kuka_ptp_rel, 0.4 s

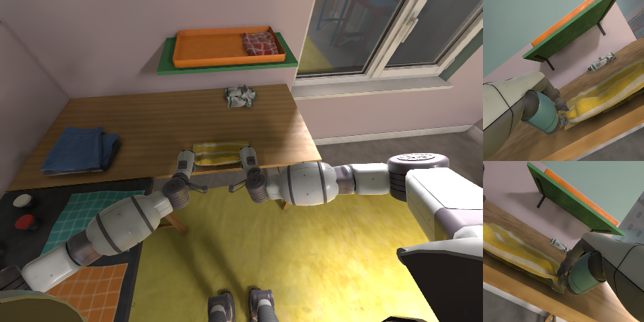R joints 60 40 -100 108 -29 -74 108, 630 -74 40, 57 1 -82, 82 0 57, 0, tips 21 53 151, 30 70 154, 6 66 153. L joints 27 45 -57 109 -35 -53 88, 636 177 39, 57 1 -82, -82 -1 -57, 0, tips 20 -54 151, 29 -70 155, 7 -62 151. Torso joints 558. Base. Head -6 54. Camera 114 -7 748, 58 -6 -81, -10 -100 0

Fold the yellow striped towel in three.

R: PTP_REL {A1 -0.03, A2 0.03, A3 -0.45, A4 0.04, A5 -0.09, A6 0.03, A7 -0.02}
L: PTP_REL {A1 -0.45, A2 -0.04, A3 0.02, A4 -0.17, A5 -0.62, A6 0.14, A7 0.41}
